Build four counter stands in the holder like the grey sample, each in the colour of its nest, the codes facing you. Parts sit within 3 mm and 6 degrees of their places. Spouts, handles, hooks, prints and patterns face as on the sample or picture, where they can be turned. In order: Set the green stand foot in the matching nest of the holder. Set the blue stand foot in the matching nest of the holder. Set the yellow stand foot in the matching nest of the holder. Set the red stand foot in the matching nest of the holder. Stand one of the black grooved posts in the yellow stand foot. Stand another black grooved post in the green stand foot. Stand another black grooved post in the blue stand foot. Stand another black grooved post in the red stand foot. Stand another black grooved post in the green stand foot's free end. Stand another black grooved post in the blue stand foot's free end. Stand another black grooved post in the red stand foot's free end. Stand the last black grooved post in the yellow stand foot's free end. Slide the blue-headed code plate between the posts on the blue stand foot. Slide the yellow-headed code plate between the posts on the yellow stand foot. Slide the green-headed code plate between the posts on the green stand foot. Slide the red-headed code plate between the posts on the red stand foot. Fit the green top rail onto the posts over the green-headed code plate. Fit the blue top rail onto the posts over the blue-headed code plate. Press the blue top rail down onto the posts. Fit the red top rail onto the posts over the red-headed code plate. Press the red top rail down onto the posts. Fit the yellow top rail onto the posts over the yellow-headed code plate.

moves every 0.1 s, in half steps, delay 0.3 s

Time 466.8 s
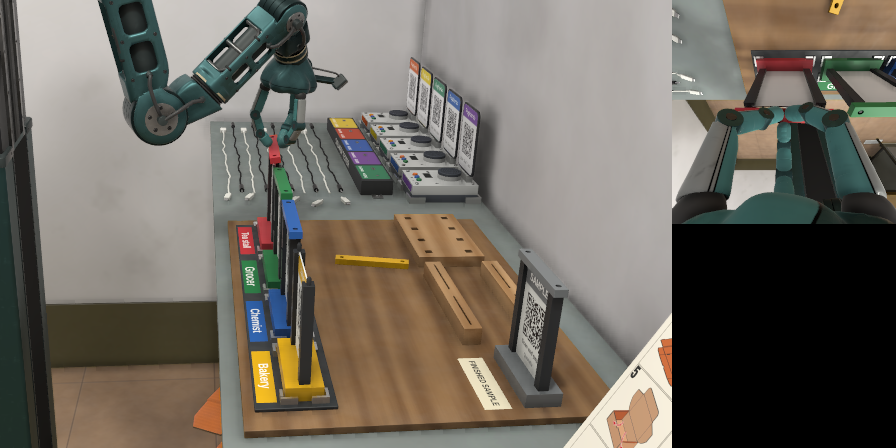C521 R477605620488599499463494407010t500490648i509505649m483510653e428586583

hold
R504500500498500508500
R506498501496498514500
R508498502497498517500
R507500500496498514500
R504498500497498510500
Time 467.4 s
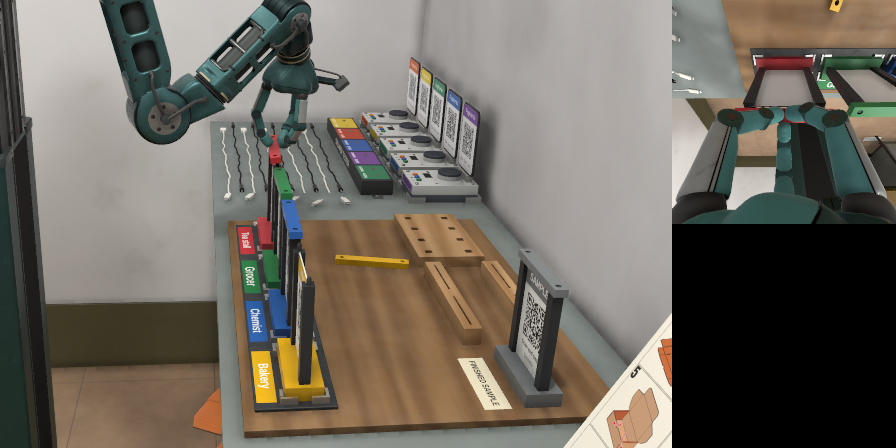C521 R477605620484599498463492407010t500491648i509505649m483510653e430586584

R502498501
R502498501501500503500
hold
hold
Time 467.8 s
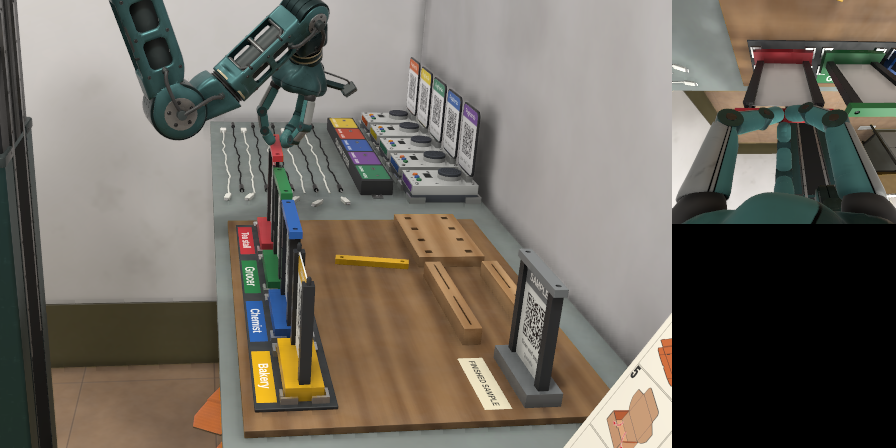C521 R478605620475597495466487407010t500491648i509505649m483510653e436584586

hold
R498502499
hold
R498502499
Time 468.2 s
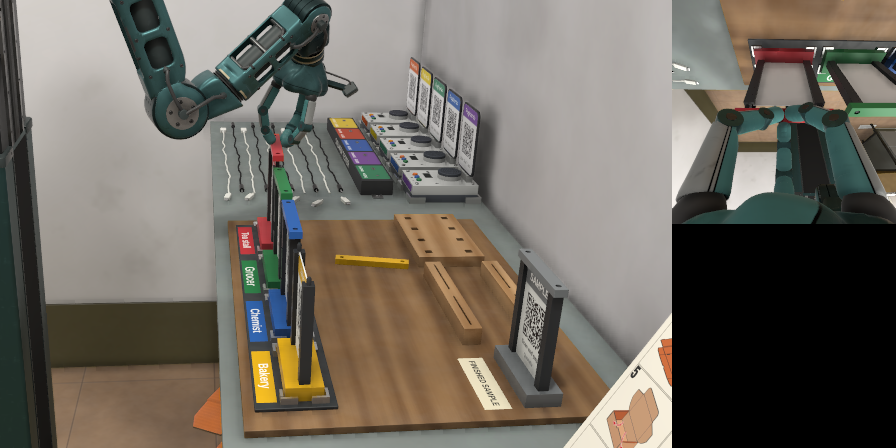C521 R478605620474597496466487407010t500491648i509505649m483510653e436584586

R500502500
R500504500
R500506500
R500508500
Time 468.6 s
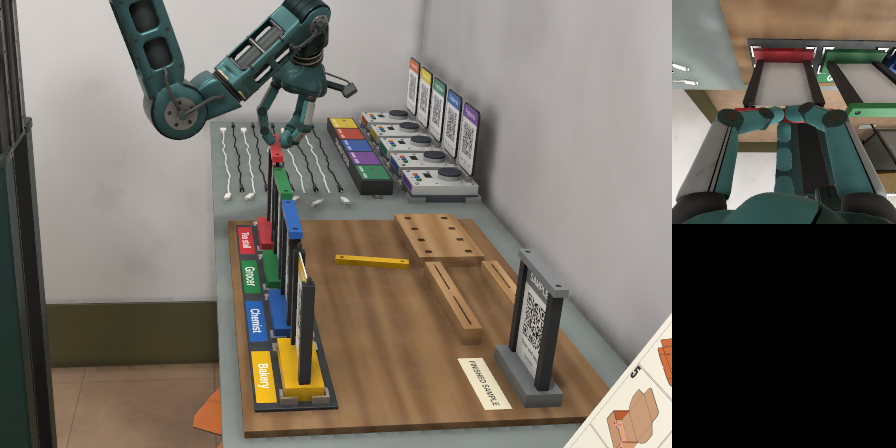C521 R478605620474597496466487407010t500491648i509505649m483510653e436584586

R500508500
R500510500
R500510500
R500508500
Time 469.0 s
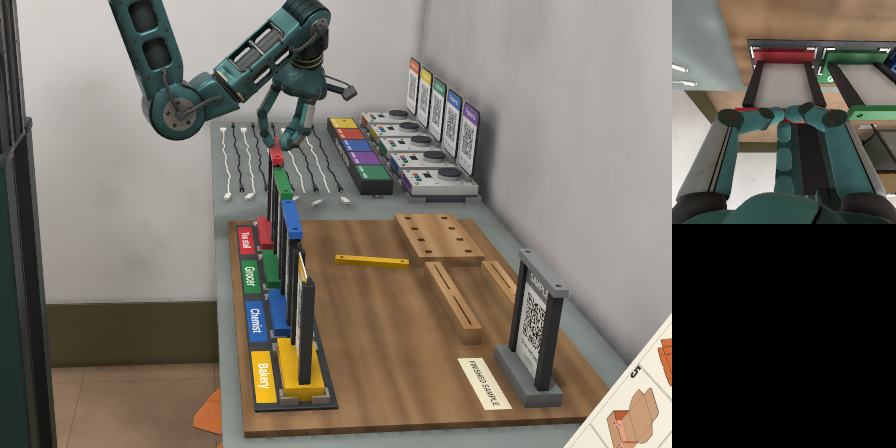C521 R478607620474597496466487407010t500491647i509505649m483510653e435584586

R498508499
R498508499
R498508499
R500510500
